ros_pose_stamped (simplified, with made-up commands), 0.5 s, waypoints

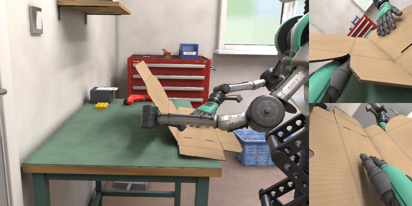R 410 -58 747, 14 22 -97, 40 88 25, 29, tips 56 104 74, 28 142 98, 6 154 101, -16 144 97, -40 123 85. L 580 194 787, 23 -43 -87, -6 89 -45, 30, tips 53 -104 76, 26 -144 97, 4 -153 102, -18 -144 97, -39 -121 88. Base. Camera 315 1195 1152, 25 -94 -22, -97 -26 2
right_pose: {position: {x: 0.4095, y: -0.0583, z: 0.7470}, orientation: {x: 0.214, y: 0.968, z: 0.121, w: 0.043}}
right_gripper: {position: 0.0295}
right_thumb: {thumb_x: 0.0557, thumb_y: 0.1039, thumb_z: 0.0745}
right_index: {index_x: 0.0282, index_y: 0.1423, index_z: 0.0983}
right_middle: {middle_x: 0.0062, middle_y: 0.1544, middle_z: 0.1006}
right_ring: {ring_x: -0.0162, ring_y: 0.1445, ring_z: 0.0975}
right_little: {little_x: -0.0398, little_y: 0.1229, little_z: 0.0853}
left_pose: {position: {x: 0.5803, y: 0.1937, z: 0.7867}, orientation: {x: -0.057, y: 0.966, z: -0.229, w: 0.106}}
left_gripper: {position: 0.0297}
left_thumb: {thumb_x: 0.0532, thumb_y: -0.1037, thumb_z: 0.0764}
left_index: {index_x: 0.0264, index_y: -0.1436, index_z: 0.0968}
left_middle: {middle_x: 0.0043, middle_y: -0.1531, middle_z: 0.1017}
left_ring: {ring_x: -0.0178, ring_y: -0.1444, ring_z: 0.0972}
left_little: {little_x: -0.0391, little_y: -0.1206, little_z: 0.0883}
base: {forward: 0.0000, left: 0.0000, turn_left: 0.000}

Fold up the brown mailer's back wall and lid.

right_pose: {position: {x: 0.4069, y: -0.0637, z: 0.7316}, orientation: {x: 0.219, y: 0.972, z: 0.080, w: 0.023}}
right_gripper: {position: 0.0148}
right_thumb: {thumb_x: 0.0558, thumb_y: 0.1042, thumb_z: 0.0745}
right_index: {index_x: 0.0263, index_y: 0.1410, index_z: 0.0994}
right_middle: {middle_x: 0.0030, middle_y: 0.1348, middle_z: 0.1182}
right_ring: {ring_x: -0.0162, ring_y: 0.1330, ring_z: 0.1086}
right_little: {little_x: -0.0396, little_y: 0.1230, little_z: 0.0856}
left_pose: {position: {x: 0.5732, y: 0.1899, z: 0.7964}, orientation: {x: -0.032, y: 0.966, z: -0.219, w: 0.133}}
left_gripper: {position: 0.0285}
left_thumb: {thumb_x: 0.0600, thumb_y: -0.1037, thumb_z: 0.0720}
left_index: {index_x: 0.0268, index_y: -0.1434, index_z: 0.0968}
left_ring: {ring_x: -0.0175, ring_y: -0.1444, ring_z: 0.0969}
left_little: {little_x: -0.0398, little_y: -0.1224, little_z: 0.0857}
base: {forward: 0.0000, left: 0.0004, turn_left: 0.000}
